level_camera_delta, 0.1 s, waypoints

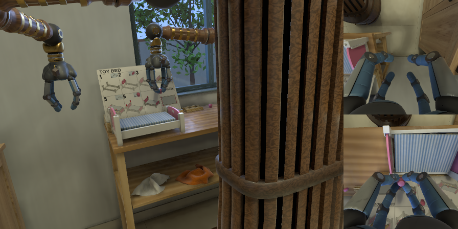R -77 183 1197, 1 100 -1, -91 1 42, 19, tips 0 -18 179, 20 0 179, 0 20 179, -18 0 178. L -459 180 948, 0 100 0, -42 0 -91, 61, tips 0 40 178, 40 0 179, 0 -41 179, -40 0 178. Base. Camera 1144, -2 26 97, 100 8 0

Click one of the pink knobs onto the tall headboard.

R460496485500500501485t501517490i472502482m502474483r522500486 L501500500500500500501i501501501m500501499r500500500 B500500500
